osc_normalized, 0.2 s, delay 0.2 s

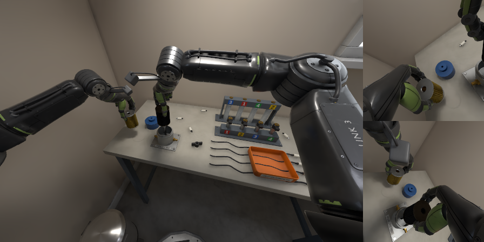R 530 29 1051, -1 -1 -100, 95 30 -1, 50, tips 15 13 124, 24 77 125, 6 78 125, -10 41 57, -21 41 52. L 597 196 987, 0 1 -100, -97 23 0, 49, tips 15 -14 124, 23 -79 125, 6 -78 125, -9 -41 58, -21 -40 52. Base. Head -6 40. Camera 108 -7 1337, 76 -8 -65, -10 -99 0

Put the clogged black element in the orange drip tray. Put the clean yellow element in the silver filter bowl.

[-0.108, -0.256, -0.023, 0.000, 0.000, 0.000, 0.27, 0.000, 0.000, 0.000, 0.000, 0.000, 0.000, 0.000, 0.000, 0.000, 0.000, 0.000, 0.000, -0.002, 0.006, -0.005, -0.079, -0.202, 0.171, 0.000, 0.000, 0.000, 0.29, 0.000, 0.000, 0.000, 0.006, -0.006, 0.000, 0.000, 0.000, 0.000, -0.001, -0.006, -0.006, 0.000, 0.000, 0.000, 0.000, 0.000, 0.000, 0.000, 0.000]
